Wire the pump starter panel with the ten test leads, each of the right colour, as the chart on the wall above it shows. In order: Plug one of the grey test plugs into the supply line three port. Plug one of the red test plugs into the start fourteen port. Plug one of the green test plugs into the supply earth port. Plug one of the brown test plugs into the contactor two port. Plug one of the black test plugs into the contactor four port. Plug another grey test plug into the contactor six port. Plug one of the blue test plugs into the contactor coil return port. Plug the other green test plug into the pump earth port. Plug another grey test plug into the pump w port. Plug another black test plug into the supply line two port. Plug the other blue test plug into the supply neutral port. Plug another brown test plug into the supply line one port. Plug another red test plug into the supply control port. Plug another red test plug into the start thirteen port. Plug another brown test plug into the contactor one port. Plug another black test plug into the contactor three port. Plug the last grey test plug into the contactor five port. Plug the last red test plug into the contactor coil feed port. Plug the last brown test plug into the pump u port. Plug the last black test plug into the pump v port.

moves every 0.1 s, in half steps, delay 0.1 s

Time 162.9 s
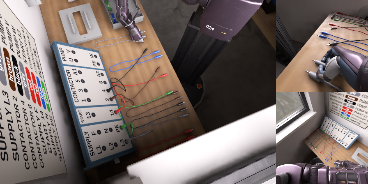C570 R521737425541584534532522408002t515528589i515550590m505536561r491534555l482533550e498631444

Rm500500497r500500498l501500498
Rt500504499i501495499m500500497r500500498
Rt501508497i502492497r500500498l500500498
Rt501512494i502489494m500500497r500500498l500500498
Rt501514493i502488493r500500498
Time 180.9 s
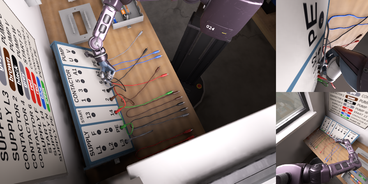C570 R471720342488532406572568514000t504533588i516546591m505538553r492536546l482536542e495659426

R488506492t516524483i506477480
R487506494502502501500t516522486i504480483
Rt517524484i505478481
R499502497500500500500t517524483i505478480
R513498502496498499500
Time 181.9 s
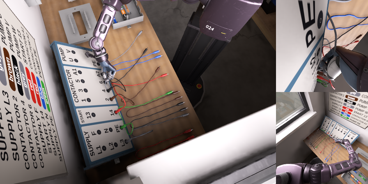C570 R473720342489531405572568514000t503542586i520526578m505538552r492536546l482536542e495658428

Rt514511495i499502504m500499501r500500501
Rt513508497i499504504m500499502r500499502l500499501
R504496498t513506498i498505505m500500502r500499502l500499502
R511490502t513503499i498508506m500500503r500499503l500499503
R518482505t513502500i498508507m500499504r500499503
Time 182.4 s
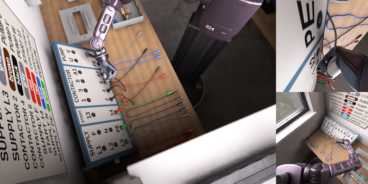C570 R473720342489531405572568514000t502542588i519527582m506537554r492535548l482535544e495657429

R523476508t514503499l501499502
R525474509t514505498i498507506r500499502
R525476509i498506506m500500501
R523476508t515507497i499506505
R517484504
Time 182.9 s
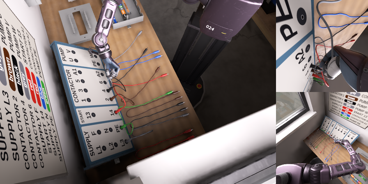C570 R478715344489531405572568514000t501540589i519528582m506537558r492534552l482533546e495652432

Rt515509496i499505505
Rt515509495i499504504
Rt515510494
Rt515511494i499503504
R511490524503496499500
R522474568506488499500t515512493i499502503r499501499
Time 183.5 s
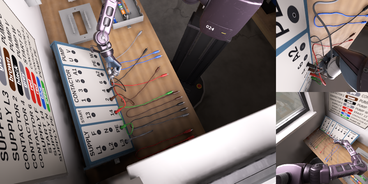C570 R480713345489531405572568514000t501540589i519528582m506537558r492534552l482533546e495648435

R528464595520488499500
R524468595540496498500t516513492i500502502m500500499
R518480581553504499500
R515488572558510503500t516514491i500501501l500500499
R516490570560516506500
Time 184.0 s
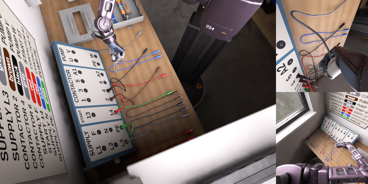C570 R484707364494551414572562532000t501541589i519528582m506537557r491535551l482533546e496631441

R520492568558522510500t516515490i500500501r500500499
R524494566554528512500
R527498564552534513500t516515489i500499500m500500499
R531502561547540512500
R535506559540544512500t516516488l500501499
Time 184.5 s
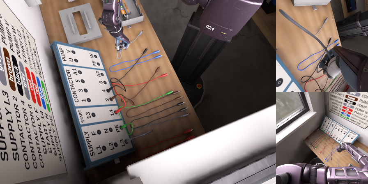C570 R488707382474583451575549544000t501541589i519527582m506537557r491535550l482533545e498616440

R537508556534550510500t517516488i500498499m500500499
R538508551528554509500
R540510545524558507500t517517487r500501499
R540512541521560504500
R538512537516560501500t517518486i500497498m500500499
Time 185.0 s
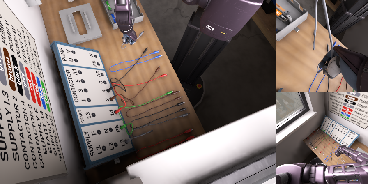C570 R496709397454589491586546522000t501542588i519527581m506537556r491535550l482534545e499607433

R539510535513560499500
R540510531511562495500
R539512528510562492500t517517486i501496496r500500499
R538512525508562488500
R537514524506562487500t517518486i501496495m500500499l500500499
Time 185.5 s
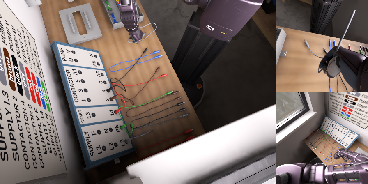C570 R507712408463589528587544477000t502544587i519526582m506537555r491536549l482534544e499607433

R536514521504560486500
R533516522505558484500t517518485i501495493m500500498r500500499
R532518524505558482500
R531520523504560479500
R530524520503558478500t517518484i501494493m500500498
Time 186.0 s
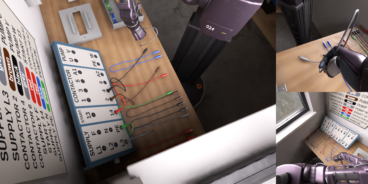C570 R515716414490590542572536441000t502545586i520526582m506537555r491536548l481534544e499609436

R528528519502556475500
R528534516502554475500
R526542515502554472500t517518485i502494492r500501499l500501499
R519550510501544477500
R513554506500528486500
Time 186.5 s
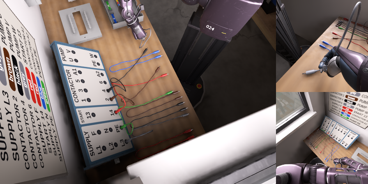C570 R523724419530587539542525413000t503547585i520525582m506538555r491536548l481535543e500619444

R506544502t513513489i500498498
R504524498501502498500t506508493i499501503m500499499
R502506497t505505496i499503505
Rt504501499i499505506m500500498r500501499l500500499
Rt503498501i498508507r500501498
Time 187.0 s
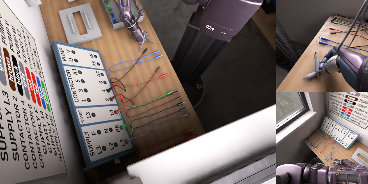C570 R525732420541584535532522408000t513555582i520521577m506539553r492536547l481535542e498629445

Rt504496502i498509508r500500499
Rm500499500
Rr500500501l500500501
Rr500500501
hold
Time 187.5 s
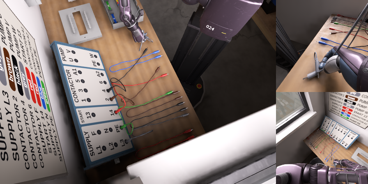C570 R525732420541584535533522408000t513554582i521522578m506539552r492537546l481535542e498628445

hold
R480500494
R462500489
R449500486
R449500486
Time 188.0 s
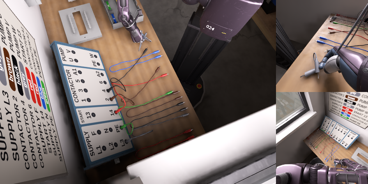C570 R521732419541584535533523408000t513554582i521522578m506539552r492537547l481535542e498629445

R449500486
R449498486m500499500
R449498486
R449500486
R451500487
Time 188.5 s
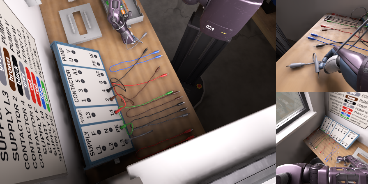C570 R508732416541584535533522408000t513554582i521522578m506539552r492537547l481535542e498632444

R453500488
R469500492
hold
hold
hold
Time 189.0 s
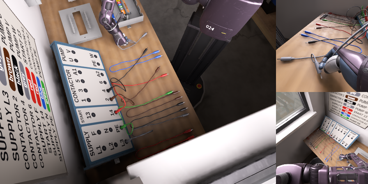C570 R499732414541584535533522408000t513554582i521522578m506538552r492537547l481535542e497635443

hold
hold
Rt502496503i497512510m500499501r500499501l500499501
Rt501481509i495526515m500500503l500500502
Rt500462512i493542517m500497506r500497505l501498505
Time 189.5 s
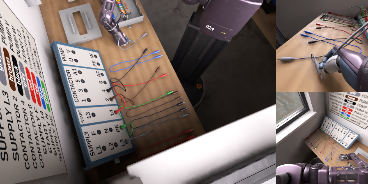C570 R499732414541584535533522408000t513554583i521522578m506538553r492536547l481535543e497635443

Rt500456510i493545516m500499508r500498507l501498506
Rt503453505i493547512m499499507
Rt504452502i494549508m499501506r500500504l501500503
Rt504448501i493556507m500500502
Rt504451497i493556506l500500501
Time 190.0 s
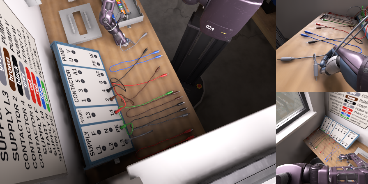C570 R499732414541584535532522408000t510535589i518534584m505537562r492534554l482533549e497635443

Rt502495500i499507499
Rt500506502i501489502
R503492499t499507502i501487503
R504482501t499506501i501493501
R503470499t499503500
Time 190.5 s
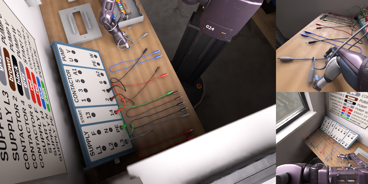C570 R499732414541584535533522408040t514503593i512575594m505536563r492534555l482533550e497635443

R501460498
R499464497i500499500
hold
hold
hold
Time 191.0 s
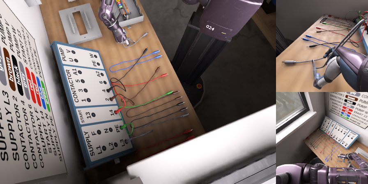C570 R499725414541584535532523408036t513506593i513572594m505536563r492534555l482533550e498629444

hold
hold
hold
R502498497
hold
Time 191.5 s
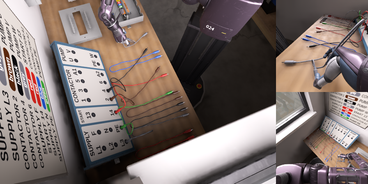C570 R499725414541584535533522408036t513506593i513572594m505536563r492534555l482533550e498629444

hold
R503500499
hold
hold
hold
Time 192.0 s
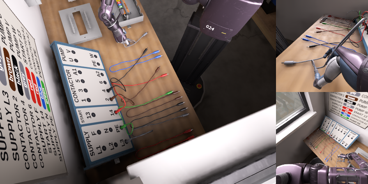C570 R499725414541584535533522408036t513506593i513572594m505536563r492534555l482533550e498629444

R497482508
R491462518e512472515
R489452524
R489452524
R489452524
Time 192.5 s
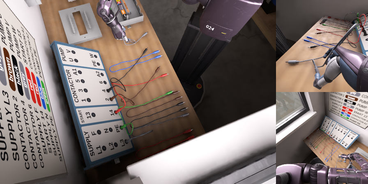C570 R497719417541584535532522408036t513506593i513572594m505536563r492534555l482533550e500624446

R489452524
R489454524
R490456522
R493470514
hold
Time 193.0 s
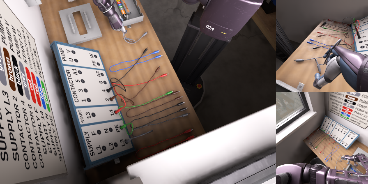C570 R494707423541584535532522408036t513506593i513572594m505536563r492534555l482533550e503615449

hold
hold
hold
R507472497
R509444497
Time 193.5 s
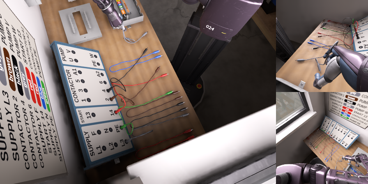C570 R494706424541584535533522408036t513506593i513572594m505536563r492534555l482533550e504614449

R511428498
R513428499
R511428498
R509434497
R507456497
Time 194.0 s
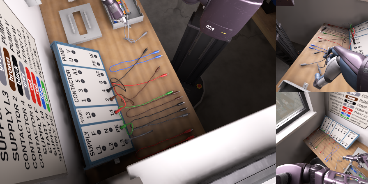C570 R496690424540584535533523408036t513506593i513572594m505536563r492534555l482533550e510603450

hold
hold
hold
hold
hold
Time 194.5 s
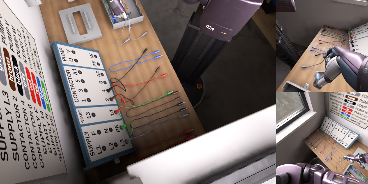C570 R497685423541584535533522408036t513506593i513572594m505536563r492534555l482533550e512599451

R481502490
R456508480
R437518473
R432528472e458562484
R432534472
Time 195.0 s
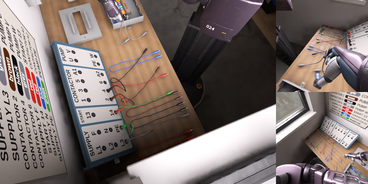C570 R489686421541584535533522408036t513506593i513572594m505536563r492534555l482533550e508604448

R435536471
R444532475
R456526480e474550471
R465520484e476528460
R481512490e484514470
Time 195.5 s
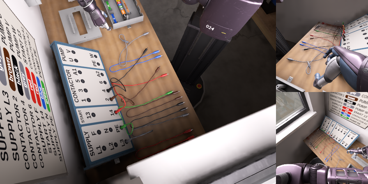C570 R473695414541584535532522408036t513506593i513572594m505536563r492534555l482533550e497622440

R493504496e494504487
Re499502497
hold
hold
R492494504496488521500t501512497i501488497
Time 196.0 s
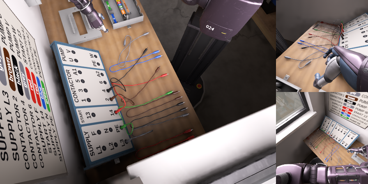C570 R471696413541584535533522408036t513506593i513572594m505536563r492534555l482533550e497622439

R482490510492476541500t501514497
R476484515492466552500
R473482518493464551500t501508499i501494499
R470480521494462549500i501495500
R470482521495462547500t500498500i501497499
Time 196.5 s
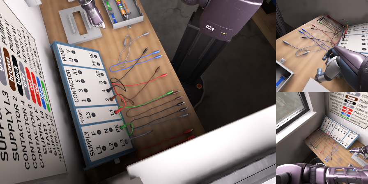C570 R465694416506593535543529414015t514520590i514560591m505536563r492534555l482533550e501610441

R471482522498460547500t500505497i502489495m500500498r500500498l501500498
R474482521501458546500t500501500i500499500m500500499r500500501l501500500
R477482521503456543500t500501500i500499501r500500501
R478484519504454541500t501509497i501494498m500500499r500500499l500500499
R479484517505452539500t500500501i499502501m500500501r499500500l499500500
